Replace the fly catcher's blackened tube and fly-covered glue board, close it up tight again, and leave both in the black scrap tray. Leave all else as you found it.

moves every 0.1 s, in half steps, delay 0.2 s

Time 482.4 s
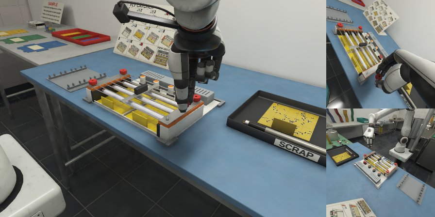C531 R513563367502600500513500599018t520546676i534585678m509586677r486561579l469559572e415462323

R472508515499414507500
R474514514499418507500
R478524514498426505500
R481528511498444505500
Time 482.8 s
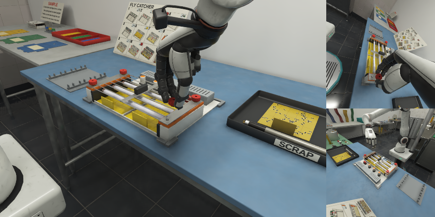C531 R508564370502600500451501587018t520546676i534585678m509586677r486561579l469559572e430465326

R488528507497470504500
R494520501497490504500
hold
hold
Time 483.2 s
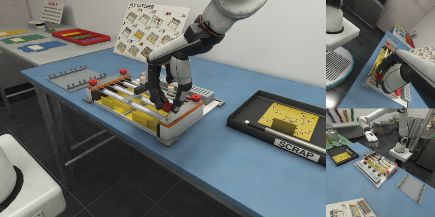C531 R505569373501600500424501565018t520546676i534585678m509586677r486561579l469559572e439468331

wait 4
Rt502516495
hold
hold
R499502498
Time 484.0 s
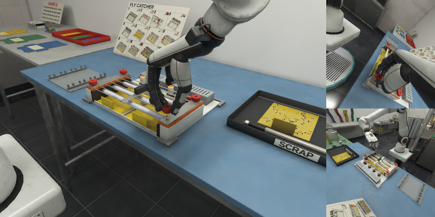C531 R504570372500600500424500565018t520546676i534585678m509586677r486561579l469559572e440468331

R501506497502500499500
R501508497
R499508498
R498508501
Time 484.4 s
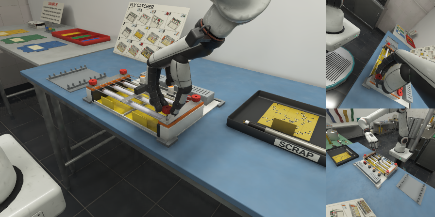C531 R505571372500600500424500565018t520546676i534585678m509586677r486561579l469559572e441468331

R498508501
R499510498
R499510498
R499510498
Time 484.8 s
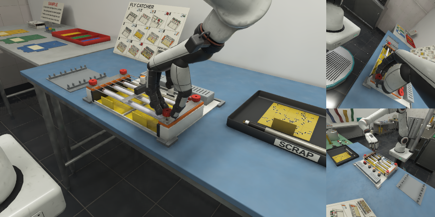C531 R505573372500600500424500565018t520546676i534585678m509586677r486561579l469559572e441469331

R497510499
R498508501
R500498500
hold
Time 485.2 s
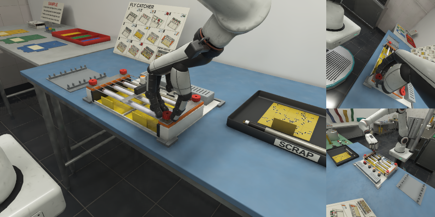C531 R505575372500600500424500565018t520546676i534585678m509585677r486561579l469559572e442469331

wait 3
Rt503516496
R499500498499502498500
R497500499499516498500
R497500499500536500500
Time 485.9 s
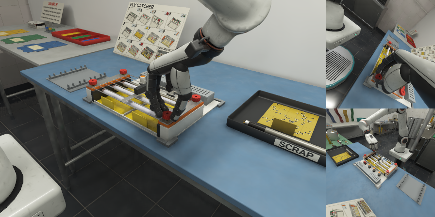C531 R505575372500600500424500565018t521546676i534585678m509585677r486561579l469559572e442469331

R499500498500562500500
R497500499499582498500
R497500499501590497500
R497500499501590497500
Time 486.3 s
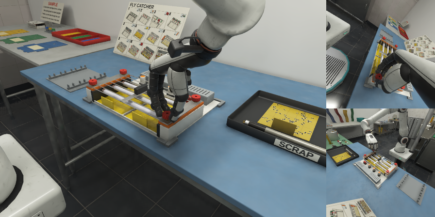C531 R505575372499600499444500583018t521546676i534585678m509585677r486561579l469559572e437467329

R497500499501586497500
R497502499500580496500
R497502499500572496500
R497500499500564496500
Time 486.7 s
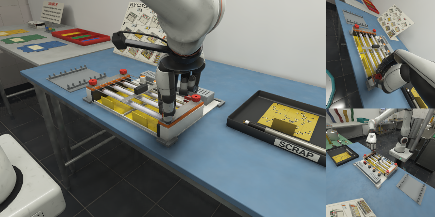C531 R505575372498600499509501600018t521546676i534585678m509585677r486561579l469559572e418462324

R497502499500556496500
R498502501498550496500
R499502498499544498500
R499502498499538498500
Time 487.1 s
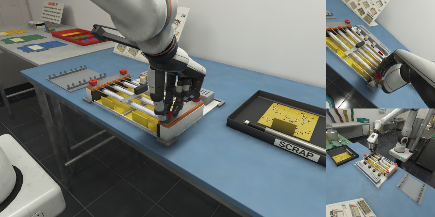C531 R504575372499600500555501584018t521546676i534585678m509585677r486561579l469559572e403462322

R499502498499534498500
R500502500499530498500
R500502500497526499500
R500502500497524499500
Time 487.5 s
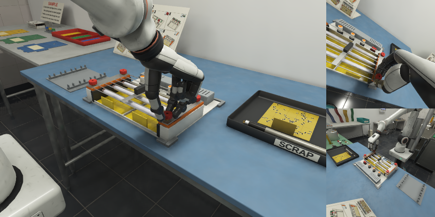C531 R504575372499600500578501563018t521546676i534585678m509585677r486561579l469559572e396463319

R499502498499522498500
R499502498499520498500m500494498
R500502500497522499500
R500502500497522499500
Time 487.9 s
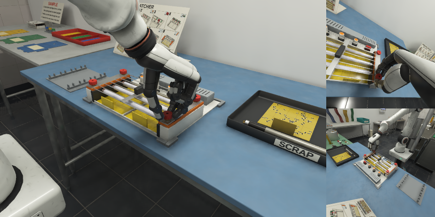C531 R504575372499600500588500547018t521546676i534585678m509585677r486561579l469559572e393463317

R499502498498522501500
R499502498498526501500
R501502497497528499500
R499502498499532498500
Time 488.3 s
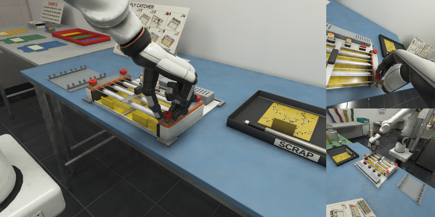C531 R504575372499600500595501531018t521546676i534585678m509585677r486561579l469559572e393463315

R499502498500538500500
R502502499498544501500
R502502499497558499500
R502502499497570499500
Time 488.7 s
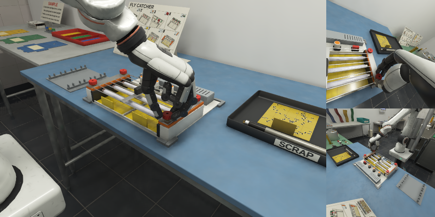C531 R504575372500600501600500507018t522546676i534585678m509585677r486561579l469559572e395463314

R502500499497582499500
R504500498496590502500
R502500499496594502500t501518495m499495498
R502500499498598501500
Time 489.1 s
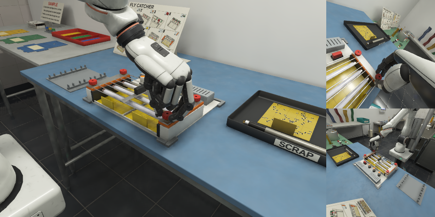C531 R504575372500600502590500457018t522545676i534585678m509585677r486561579l469559572e405462320

R502500499498598501500
R501500497497596504500
R501500497499596503500
R501500497499600503500
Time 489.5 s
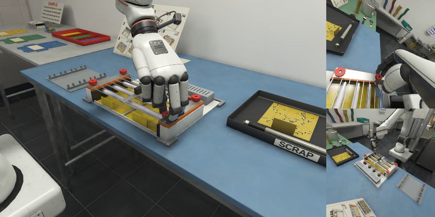C531 R504575373501600501538501407018t520545676i534584678m509585677r486561579l469559572e421464336

R501500497499598503500
R501502497501598502500
R500500496501598502500
R499500498501596502500
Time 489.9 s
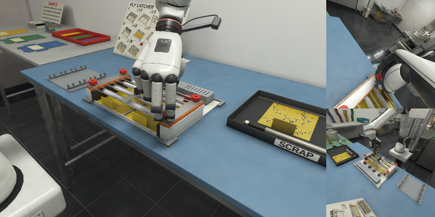C531 R505575373501600500465501406018t519545676i534584678m509585677r486561579l469559572e437470346

R499500498501594502500
R498500496503586501500t505517495m500493497
R498500496503564501500
R499500498503540501500
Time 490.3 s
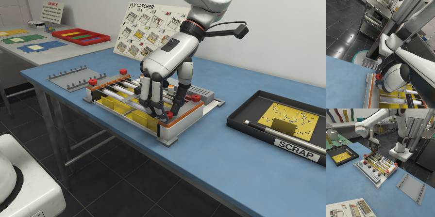C531 R505575372501600499412500453018t519546676i534585678m509586677r486561579l469559572e447474345

R499500498503520501500
hold
hold
hold
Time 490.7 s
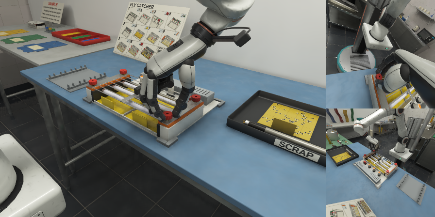C531 R505575372500600499401500486018t520546676i534585678m509586677r486561579l469559572e449474342

hold
Rt502509498i499496499m500497499
Rt499500500i500499500m500499500
Rt500499500i500501500m500501500
R499500498500498500500t500499500i500502500m500502500
R499500498500482500500t501498500i500502500m500502500
R500498500500462500500t501498500i500503500m500503500
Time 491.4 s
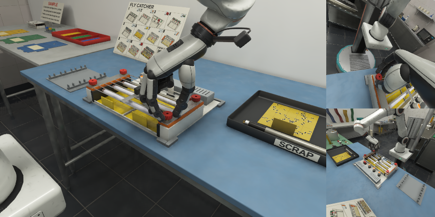C531 R505575372500600500401500486021t520544676i534586678m509587678r486561579l469559572e449474342

R499494503500434500500t501494500i500507500m500506500r500498505l501498503
R499494503500412500500t501496500l501496505
R496494502500402500500m500504500r500496506l501497508
R498494501499400498500r500498507l500499505
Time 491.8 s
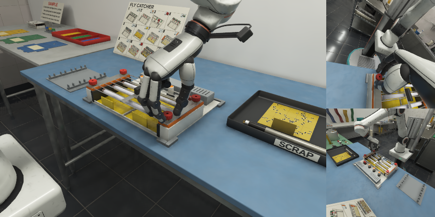C531 R505575372500600501414501450031t521540676i534592678m509592678r486560582l469558574e448474344

R498494501499400498500r500499506
R497496499497400499500r500501505l501500502
R497496499497398499500r500500503l501500502
R497496499500398500500r500500503l501500503
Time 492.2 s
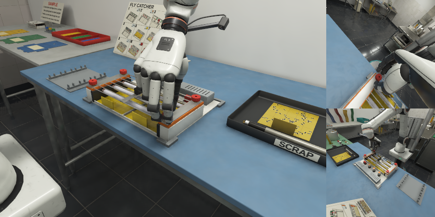C531 R505574373500600501471501404035t521539676i534594678m509595678r486557590l469556581e437470346

R497496499500400500500
R499496498501400497500l500500502
R497498499502400499500
R496498497502400499500
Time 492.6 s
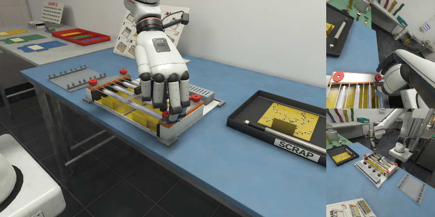C531 R505574373498600500546501411035t521538676i534594678m509595678r486557594l470556584e422464337

R497498499502400499500
R497498499504406498500
R499498498504418498500
R498496496504432498500
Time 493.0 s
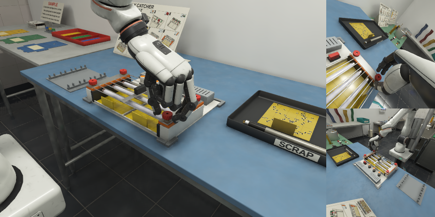C531 R504574373498600499594502467035t521538676i534594678m509595678r486557594l470556585e406462321

R497496499504446498500
R499496498504456498500
R502496499504464498500
R502498499504470500500
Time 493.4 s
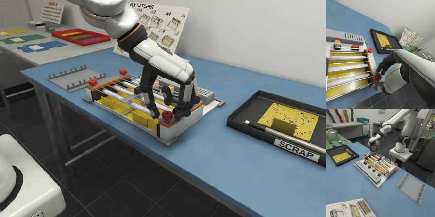C531 R504574372499600499599502516035t521538676i534594678m509595678r486557594l470556585e395463315

R500498500503472501500
R500498500502472499500
R502498499502474499500
R502498499503476501500
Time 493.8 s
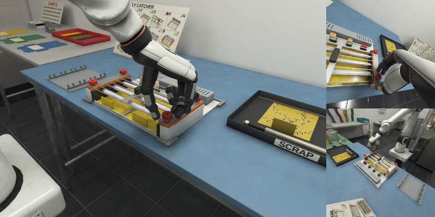C531 R504574372499600499592501539035t521538676i534594678m509595678r486557594l470556585e393463315

R500498500503474501500
R500500500503472501500
R500500500501468502500
R502498499501464502500
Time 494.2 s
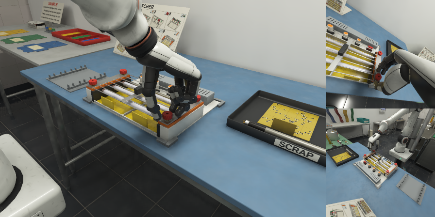C531 R504574372500600499582501557035t521538676i534594678m509595678r486557594l470556585e393463317

R502498499503460501500
R500498500503454501500
R500500500503444501500
R502500499501436502500
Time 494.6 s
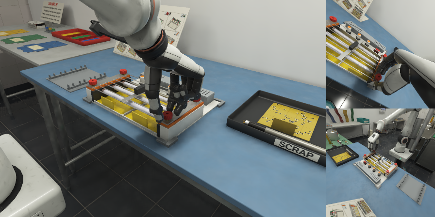C531 R504574372500600499563501578035t521538676i534594678m509595678r486557594l470556585e398462320

R502500499501428502500
R501500497501418502500
R501502497499408503500
R502504499500402504500
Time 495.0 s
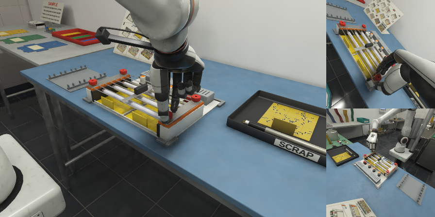C531 R504573372501600499516500599035t521538676i534594678m509595678r486557594l470556585e411462323

R502506499500404504500
R501508497498408505500
R499506498497428504500
R500504500497454504500
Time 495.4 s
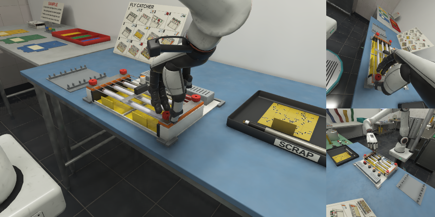C531 R505574372502600501447500585035t521538676i534594678m509595678r486557594l470556585e432465327

R499502498497478504500
hold
hold
R499498498498500501500
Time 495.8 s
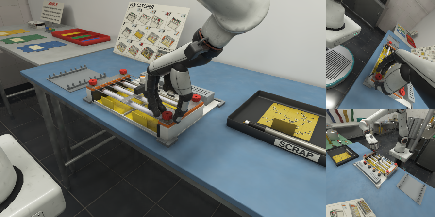C531 R505575372501600501424500565035t521538676i534594678m509595678r486557594l470556585e442469331

hold
Rt500504500i500495500m500496500
Rt500510500m500491500
Rt500506500i499495500m500491500
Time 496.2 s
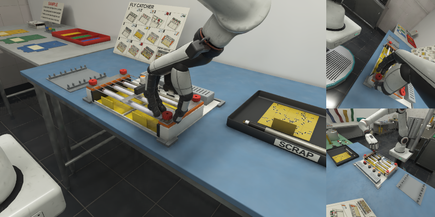C531 R505575372500600500424500565035t521539676i534594678m509595678r486557594l470556585e442469331

Rt500504500i499494500m500495500
Ri500499500m500500499
Rt501507498i500498499m500498499r500500497l501500498
Rt501513496i499496498m500495498r500500496l501501496
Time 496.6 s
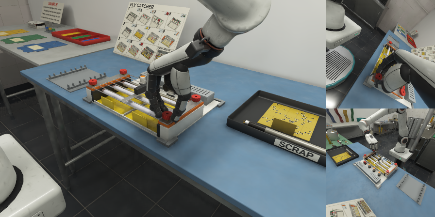C531 R505575372500600500424500565021t521545677i533587678m509587678r486557594l470556585e442469331

Rt501509497m500496498r500500496
R497500499500506500500t501509498m500495498r500500496l501501496
R497500499500522500500r500500496l501501497
R497498499499544498500r500500496l501501497
